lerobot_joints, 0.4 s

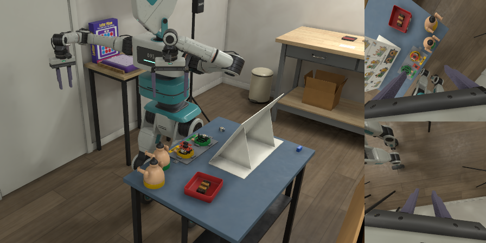R joints 103 75 -90 105 97 -101 -39, 409 -401 193, 0 0 -100, 94 -33 0, 43. L joints 122 62 -88 112 -63 112 -85, 359 289 317, 0 0 -100, 64 -77 0, 128. Torso joints 364. Base. Camera 1550 1204 979, -72 -51 -47, -59 81 2
{"right_j1.pos": 102.7, "right_j2.pos": 74.9, "right_j3.pos": -89.5, "right_j4.pos": 105.3, "right_j5.pos": 96.5, "right_j6.pos": -101.4, "right_j7.pos": -39.4, "right_grip.pos": 34, "left_j1.pos": 122.4, "left_j2.pos": 62.0, "left_j3.pos": -88.2, "left_j4.pos": 111.7, "left_j5.pos": -63.2, "left_j6.pos": 111.7, "left_j7.pos": -84.8, "left_grip.pos": 100, "t1.pos": 363.8, "forward.pos": 0.0, "left.pos": 0.0, "turn_left.pos": 0.0}

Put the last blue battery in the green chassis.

{"right_j1.pos": 102.6, "right_j2.pos": 74.7, "right_j3.pos": -89.6, "right_j4.pos": 105.0, "right_j5.pos": 96.5, "right_j6.pos": -101.4, "right_j7.pos": -39.5, "right_grip.pos": 34, "left_j1.pos": 122.3, "left_j2.pos": 61.8, "left_j3.pos": -88.2, "left_j4.pos": 111.5, "left_j5.pos": -63.3, "left_j6.pos": 111.7, "left_j7.pos": -85.0, "left_grip.pos": 100, "t1.pos": 363.8, "forward.pos": -56.6, "left.pos": 0.0, "turn_left.pos": 0.0}
